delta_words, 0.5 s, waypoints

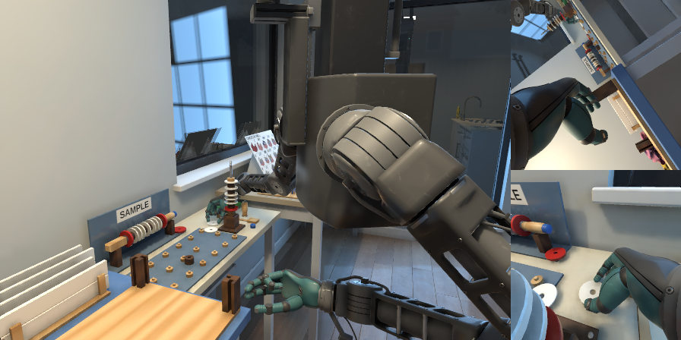R -185 548 1439, -22 84 -49, -92 0 40, 24, tips 16 19 124, 15 72 125, 6 44 67, -10 42 60. L 1 428 652, -94 2 -33, 33 1 -94, 45, tips 15 -17 124, 24 -77 126, 7 -77 125, -10 -40 66. Base. Camera 557, 0 22 98, 100 0 0

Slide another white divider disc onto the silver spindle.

R right 17 up 32 away 26 tipaway 0 close 15t499509498i501491499m500501497r500501497 L right 0 close 1t500500500i500500500m500500500r500500500 B500500500
